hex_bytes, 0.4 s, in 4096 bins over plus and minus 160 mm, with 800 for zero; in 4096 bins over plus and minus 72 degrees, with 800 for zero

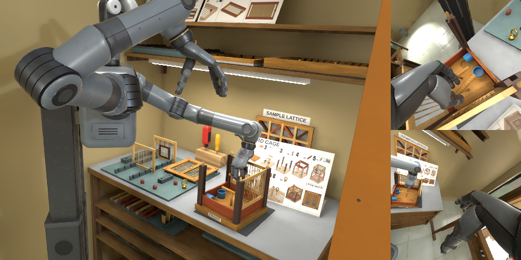R 21 147 875, 0 100 0, 98 0 21, 96, tips 17 -13 122, 29 106 123, 6 107 125, -18 107 121. L 239 596 1306, 24 94 25, 64 -35 68, 26, tips 17 -25 124, 25 -68 125, 6 -68 125, -13 -40 67. Camera 1588, 2 29 96, 100 -6 0

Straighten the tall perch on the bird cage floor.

8008008008008008000008008008008008008008008008008008008007FF81981C818823788B89800800800800800800800800800800800800
